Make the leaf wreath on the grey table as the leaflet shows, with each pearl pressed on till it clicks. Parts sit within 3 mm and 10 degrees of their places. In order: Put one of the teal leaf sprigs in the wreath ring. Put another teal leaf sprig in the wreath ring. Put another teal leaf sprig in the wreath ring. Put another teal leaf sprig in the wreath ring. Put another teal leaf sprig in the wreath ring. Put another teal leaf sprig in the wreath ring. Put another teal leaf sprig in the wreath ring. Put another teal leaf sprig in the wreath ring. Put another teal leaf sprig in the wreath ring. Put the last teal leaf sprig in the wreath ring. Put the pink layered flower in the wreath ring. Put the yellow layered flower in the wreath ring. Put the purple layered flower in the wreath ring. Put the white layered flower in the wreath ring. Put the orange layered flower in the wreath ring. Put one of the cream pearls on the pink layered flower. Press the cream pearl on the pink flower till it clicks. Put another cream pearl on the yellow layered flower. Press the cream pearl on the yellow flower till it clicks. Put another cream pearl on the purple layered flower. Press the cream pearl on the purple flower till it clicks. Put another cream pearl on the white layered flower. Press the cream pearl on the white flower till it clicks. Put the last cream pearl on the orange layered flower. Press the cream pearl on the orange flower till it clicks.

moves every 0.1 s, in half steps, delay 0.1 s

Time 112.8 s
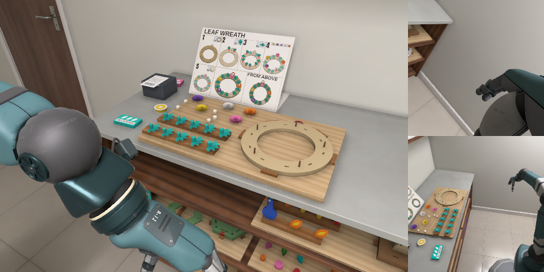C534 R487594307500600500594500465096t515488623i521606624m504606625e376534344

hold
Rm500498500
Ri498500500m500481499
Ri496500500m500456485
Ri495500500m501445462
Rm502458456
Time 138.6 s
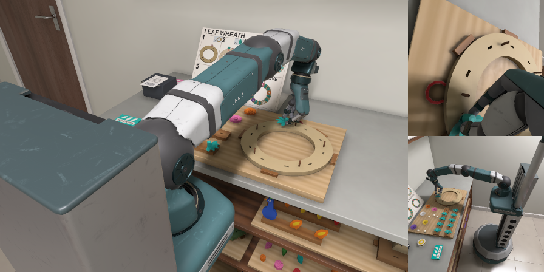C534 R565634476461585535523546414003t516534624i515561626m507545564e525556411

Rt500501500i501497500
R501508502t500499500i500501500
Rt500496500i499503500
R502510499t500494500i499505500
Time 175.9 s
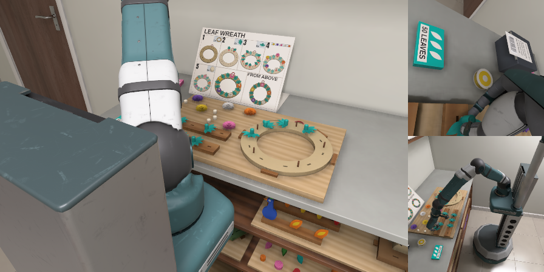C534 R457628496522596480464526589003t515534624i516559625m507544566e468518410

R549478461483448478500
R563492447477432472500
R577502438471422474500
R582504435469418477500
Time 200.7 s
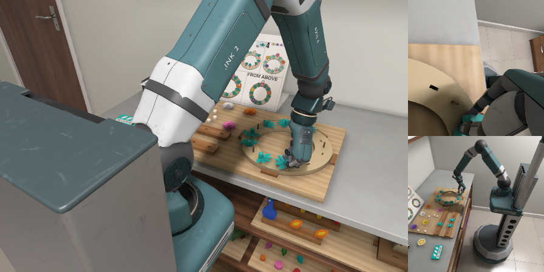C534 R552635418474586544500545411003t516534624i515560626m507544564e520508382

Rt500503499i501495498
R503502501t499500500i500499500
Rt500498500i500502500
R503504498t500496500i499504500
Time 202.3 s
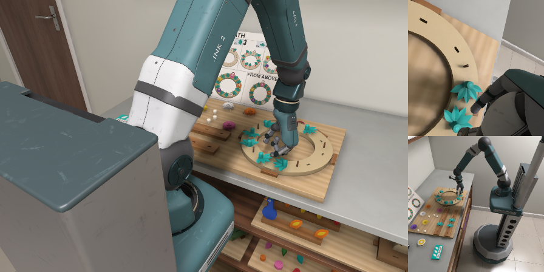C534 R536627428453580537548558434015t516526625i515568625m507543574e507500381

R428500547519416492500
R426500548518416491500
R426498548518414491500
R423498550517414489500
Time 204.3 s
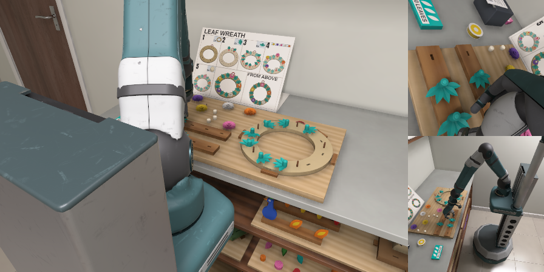C534 R473630463500597476501524597015t516526625i515568625m507543574e476502394

hold
R492504498500498500500
R487508499
R486510500500498500500
R487510499500498500500
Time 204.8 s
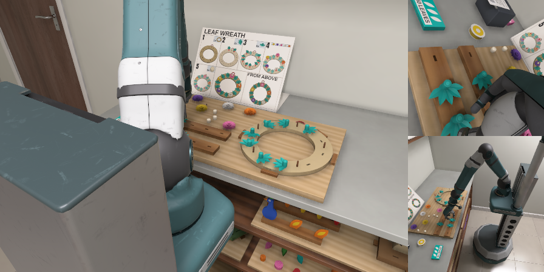C534 R472631463500597476500524597015t516526625i515568625m507543574e475502395

R492514498500498500500
R497518499
R500520500
R500520500
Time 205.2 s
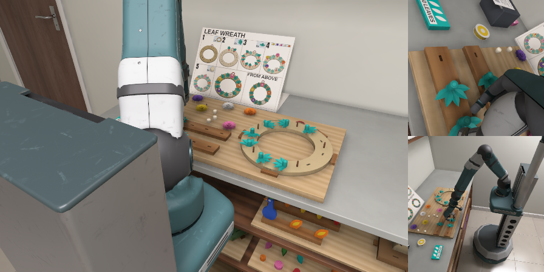C534 R470634463500597476499524597015t516526625i515568625m507543574e475504398

R500514500
R500508500
hold
hold
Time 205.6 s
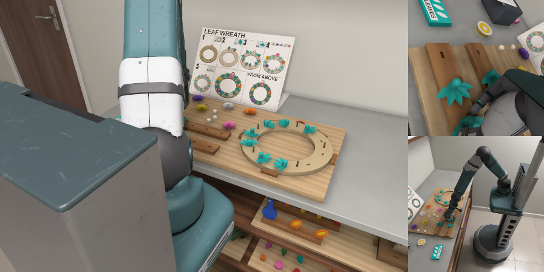C534 R470637463500597476499524597015t516526625i515567625m507543574e475505399

Rt500505500i500496500
hold
Rt499505500i500496500
Rt499505500i500496500
Rt499505500i500496501
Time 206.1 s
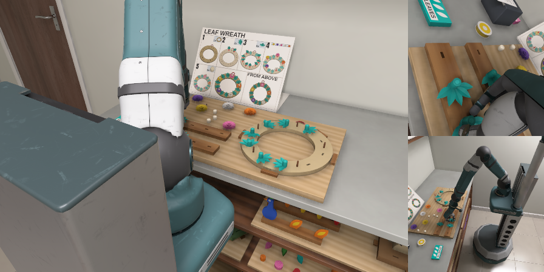C534 R470637463500597476499524597008t515531625i515563625m507543574e475505399

R500502500t500505500i500496500
Rt500501500i500495500
Rt501504499i501496499
Rt501508498i501493498m500500498
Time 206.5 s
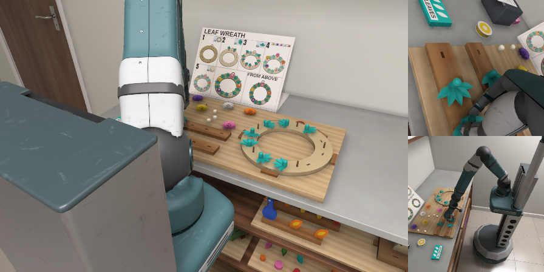C534 R470637463500597476499524597004t515533625i515560626m507543574e475505399

Rt501509497m500500497
Rt501510497i501493498m500500497
Rt501509498m500500497
Rm500500497
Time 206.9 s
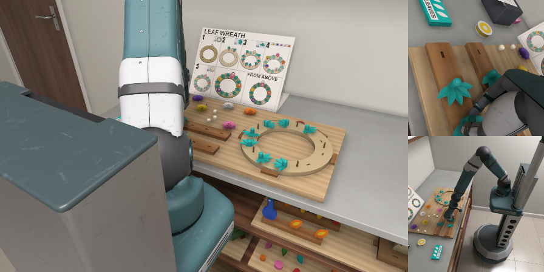C534 R470637463500597476499524597002t515534625i516559626m507544571e475505399

hold
Rm500500497
R500498500
R500490500m500500497
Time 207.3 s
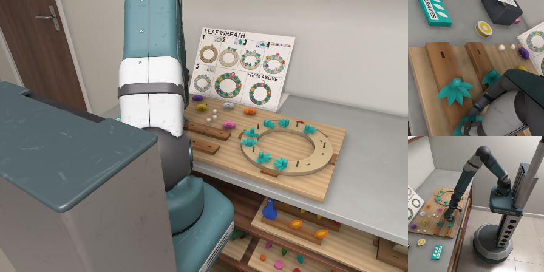C534 R470637463500597476499524597002t515534625i516559626m507544568e475505399

R502474499
R502456499
R513450494498496497500m500501499
R530454488494490494500
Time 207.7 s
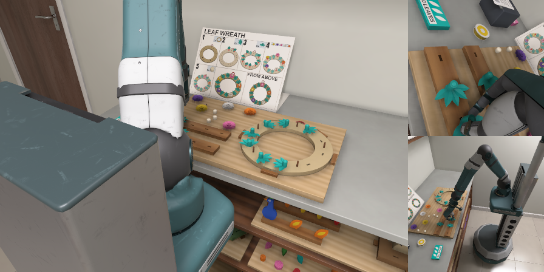C534 R471630463501597476498524597002t515534625i516559626m507544565e475501394

R558468479491484489500
R586484468486474485500
R606494457482468483500
R617500453480466484500
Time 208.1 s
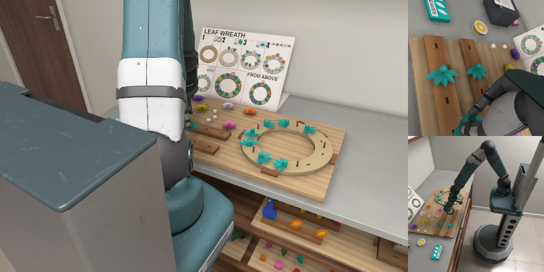C534 R488625456516594468485534593003t515534625i516559626m507545565e481498389

R623502451479466485500
R626504452479466490500
R628504450478466493500
R628504448480466494500
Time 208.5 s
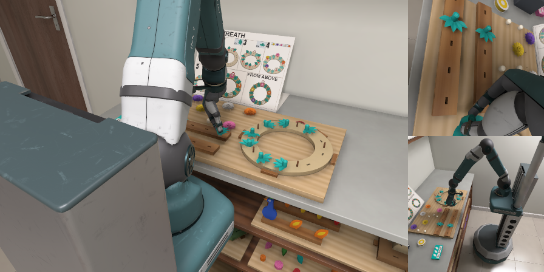C534 R510625446530587461469547582003t515534625i516559626m507545565e491499388

R628502448480466499500
R630502447481468500500
R630504447482468505500
R630502447483466506500
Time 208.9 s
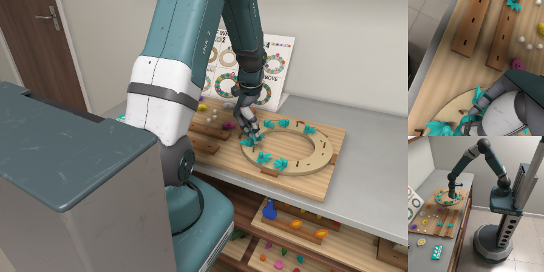C534 R537625435541581458452558565003t515534625i516559626m507545565e504502387

R622502449487468509500
R608502454489472509500
R583512465493478507500
R551528479496486505500
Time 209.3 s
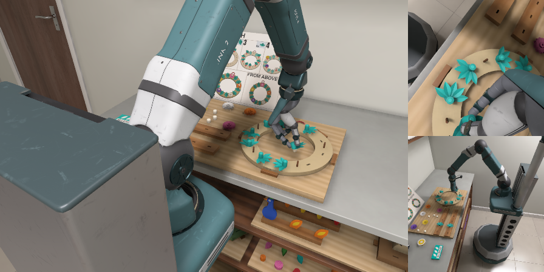C534 R563626424545580460434560546003t515534625i516559626m507545565e516508386

R523534492498494504500
R506528498498498501500
R500518500
R500510500
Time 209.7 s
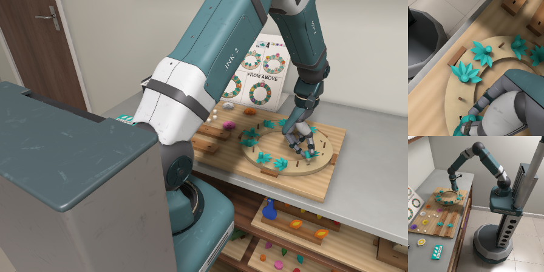C534 R566632423545580461432559543003t515534625i516559626m507545565e520512388

R500506500
hold
hold
hold
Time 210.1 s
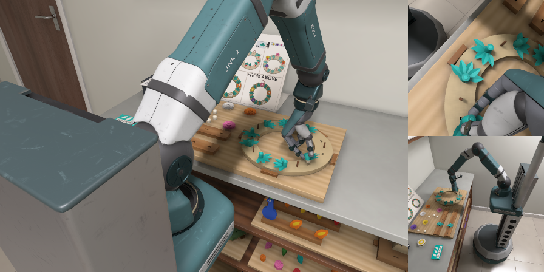C534 R566633423545580461432559543003t515534625i516559626m507545565e520512388

R500504500503502498500
R498510501504502495500
R498512501
R500512500
R502510499
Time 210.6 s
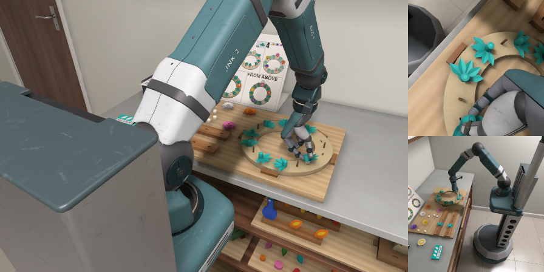C534 R566635423546580462434560545003t515534625i516559626m507545565e520513388

R502506496500502500500
R506504494
R507502493500502500500
R509502492500504500500
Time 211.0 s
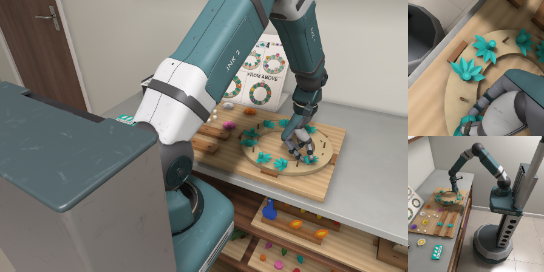C534 R567635422546580461434560546003t515534625i516559626m507545565e521513388

R511502491
R509502492
R507502493
R506502494500502500500
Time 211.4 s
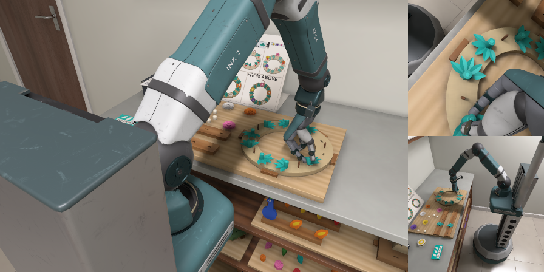C534 R568635421545580461435560547002t515535625i515561626m507545565e521513388

hold
hold
R505504497t500505498i501493498
Rt500502499i500498499
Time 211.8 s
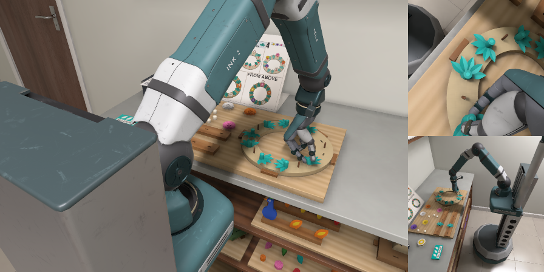C534 R568635421545580460435560547002t515535625i515561626m507545565e521513388

R503504498500498500500t500499500i500501500
R502504499t500497500i500503500
R502504499500500500500t500495500i499505500
R500502500t500489500i499510500m500498503
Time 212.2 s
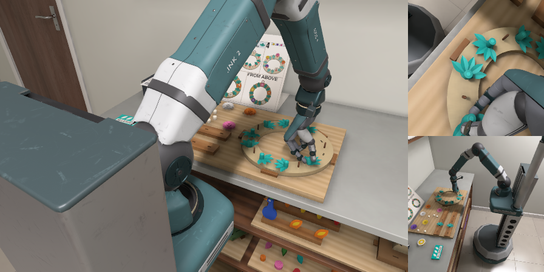C534 R568635421545580461435560547005t515533625i515562626m507545565e521513388

R500492500t500491500m500499505
R498478501t500495500i500511500m499500505
R491464504i500508500m499501504
R478458510502504499500t500501500i500499500m499501503
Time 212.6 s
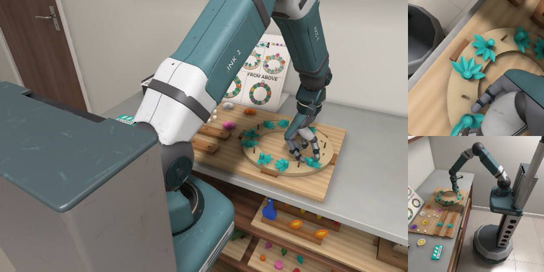C534 R567633421545580461435560547018t515524625i515572625m506544570e520511386

R452470522504508495500i500496500m500500502
R426486534507510493500i500495500m500500502
R404496546509512492500m500500502
R386500552510514493500i500498500m500500502
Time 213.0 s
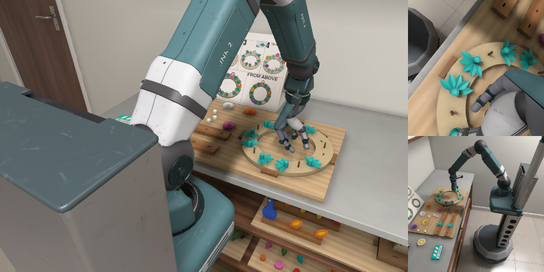C534 R555627427546580461440560553016t515525625i515570625m506544572e510505387

R380500554513516494500
R378500555514516496500
R378500555515514497500
R377500556516514499500
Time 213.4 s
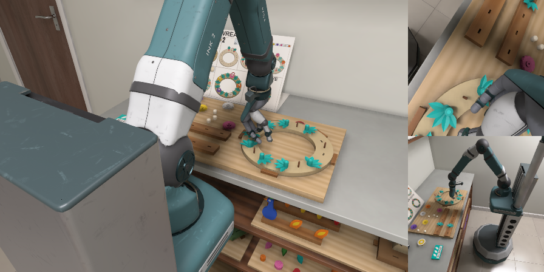C534 R531627439545582464449557564016t515525625i515569625m506544574e497501389

R376498555517514501500
R377498556517514504500
R374498556516516506500
R375500557517516508500
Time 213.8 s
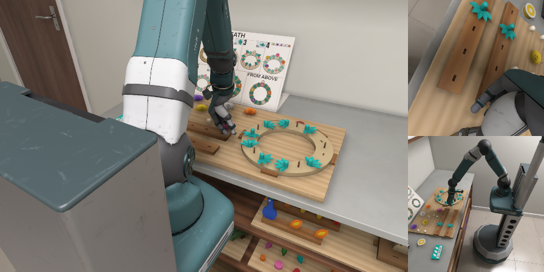C534 R505627450540586469455548575016t515525625i515568625m506544574e486500391

R374500556518518510500
R374500556518518512500
R376498555516518514500
R382498553515518516500
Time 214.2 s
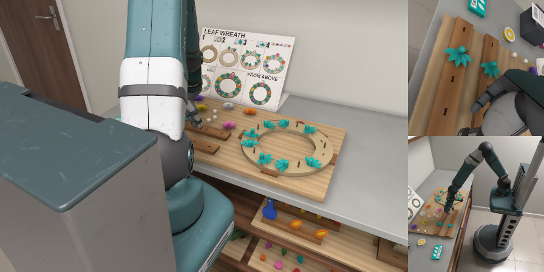C534 R477627464528593476463533587016t515525625i515568625m506544574e476502394

R401500543511516514500
R424500533509512511500
R455510519505508508500
R478518507
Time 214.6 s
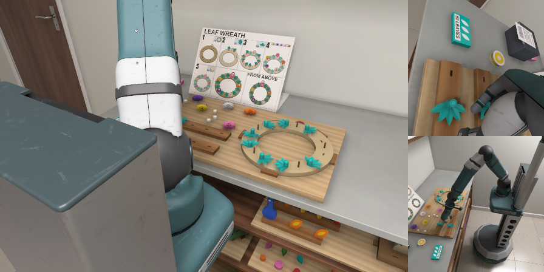C534 R461628471518596480469525592016t515525625i515568625m506544574e470504397

R492514503
R496508501
hold
R498502501
